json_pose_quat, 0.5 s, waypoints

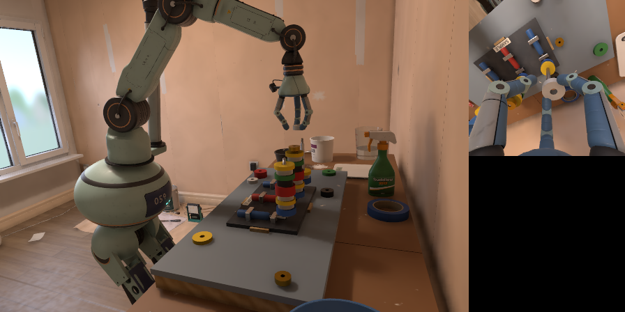R 509 126 1035, 0 1 -100, 86 50 0, 39, tips 0 -27 147, 24 13 147, -25 14 147. Base. Camera 713 -818 1196, -39 88 -25, 92 38 -8
{"arm": {"position": [0.509, 0.126, 1.035], "rotation": [0.003, -0.498, -0.867, -0.003], "gripper": 0.039, "thumb": [0.000, -0.027, 0.147], "index": [0.024, 0.013, 0.147], "middle": [-0.025, 0.014, 0.147]}, "base": [0.000, 0.000, 0.000]}

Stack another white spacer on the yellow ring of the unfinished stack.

{"arm": {"position": [0.518, 0.111, 1.022], "rotation": [0.002, -0.498, -0.867, -0.001], "gripper": 0.024, "thumb": [0.000, -0.027, 0.146], "index": [0.016, 0.012, 0.144], "middle": [-0.016, 0.012, 0.145]}}
